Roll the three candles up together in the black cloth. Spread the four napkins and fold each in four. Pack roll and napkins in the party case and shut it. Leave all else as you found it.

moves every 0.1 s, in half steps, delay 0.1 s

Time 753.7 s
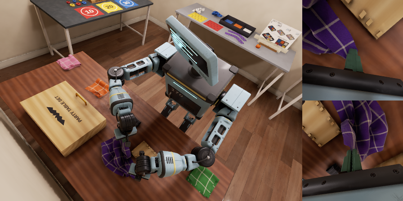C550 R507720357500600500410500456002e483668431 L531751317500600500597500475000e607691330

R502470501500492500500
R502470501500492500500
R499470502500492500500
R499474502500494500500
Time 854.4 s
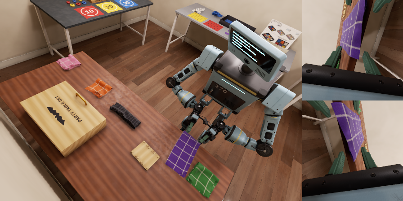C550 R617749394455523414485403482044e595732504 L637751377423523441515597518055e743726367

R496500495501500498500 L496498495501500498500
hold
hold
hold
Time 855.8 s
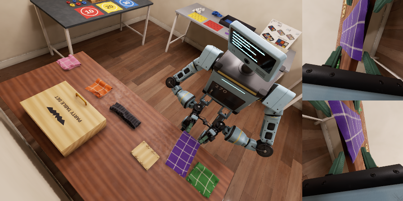C550 R616749393455523414484403482044e595732503 L636751375423524441516597518055e742726366

hold
R498500499 L498500499
R498500499
R498500499
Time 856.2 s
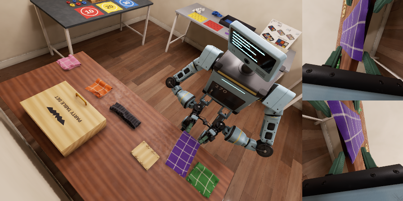C550 R616748393455523414484403482044e594732503 L636751375423524441516597518055e742726366

R498500499 L498500499
R498500499
R498500499 L498498499
hold
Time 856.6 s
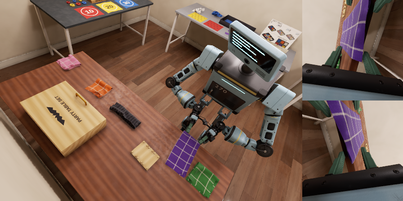C550 R615749393455523414484403482044e594732503 L636751375423524441516597518055e742726366

R499498497
L498500499
R498500499
hold
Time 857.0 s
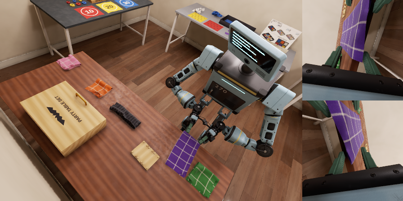C550 R615748392455523414484403482044e594732502 L635751375423524441516597518055e742726366

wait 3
L502500501
R500498500500502500500 L502498501e497496493
R501496498 L503496502
R501496498 L502494501
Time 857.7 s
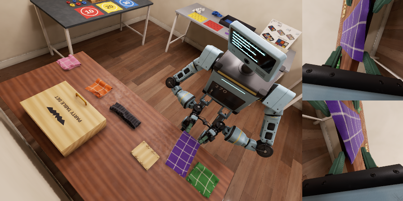C550 R615748392454523414484403482044e594732502 L636750375423524441516597518055e742726365

R498496499499500502500 L503494502499500502500
R497496501498500503500 L502492501498500503500
R500494500497500505500 L502490501497500505500
R502494501497500505500 L502490501495498504500
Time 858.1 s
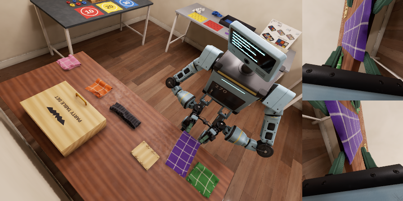C550 R615747392454522414486402483044e594732502 L636749375422522441514597517055e742725365

R502496501495500504500 L502490501495500504500
R502494501494500505500 L501490503494500505500
R502494501494500505500 L502490501494500505500
R502494501492500504500 L502490501494500505500
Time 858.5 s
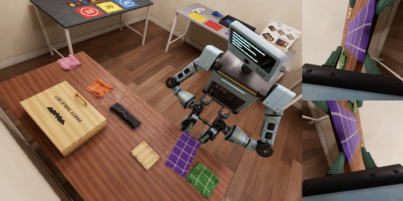C550 R615746392453517413490401487044e595732502 L636746376422516440510599513055e742726365

R500496500494500505500 L502490501494500505500
R500496500495500504500 L502494501495500504500
R500498500496500502500e495498497 L500496500496500502500
hold
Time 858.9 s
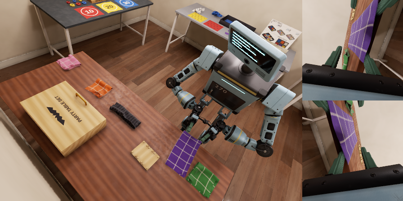C550 R615745392453511413493401491044e595732503 L637745376421511439507599509055e743726366

R500500500 L500500500499500502500
hold
hold
hold
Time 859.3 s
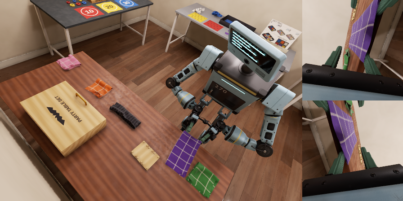C550 R615745392453511413493401492044e595732502 L637745376421510439506599508055e743726366

R500500500500500500497 L500500500500500500497
R500502500 L500502500500500500497
R500502500500500500497 L500504500500500500497
R500504500 L500504500
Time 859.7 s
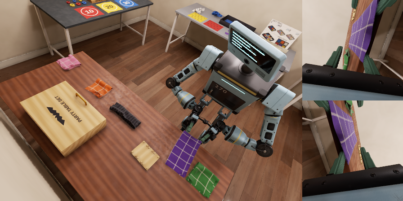C550 R615745392453511413493401492037e595732502 L637745376421510439506599508049e743726366

R500504500500500500497 L500504500500500500497
L500504500
R500502500500500500497 L501504503500500500497
R500504500 L501504503
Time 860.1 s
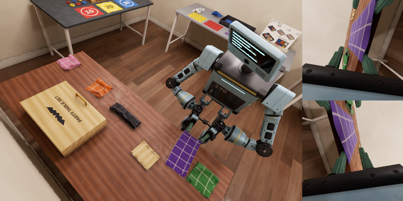C550 R615746392453511413493401492031e595732502 L637746376421510439506599508043e743727366

R500504500500500500497 L500504500500500500497
hold
R500502500500500500497 L500504500500500500497
R500504500 L500504500
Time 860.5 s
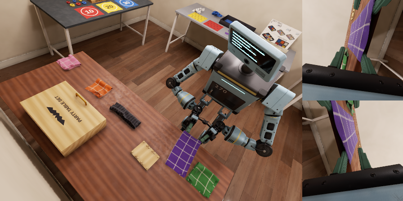C550 R615746392453511413493401492026e595732502 L637747376421510439506599509037e743727367

R500504500500500500497 L500504500500500500497
L500504500
R500502500500500500497 L500504500500500500497
R500504500 L500504500
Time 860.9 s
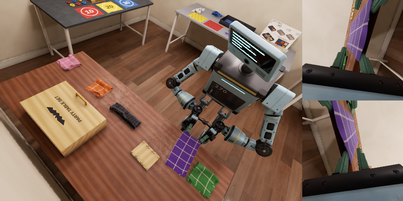C550 R615747392453511413493401492020e596733502 L637748376421510439506599508031e743727367

R500504500500500500497 L500504500500500500497
L502504501
R500502500500500500497 L502504501500500500497
R500504500 L500504500
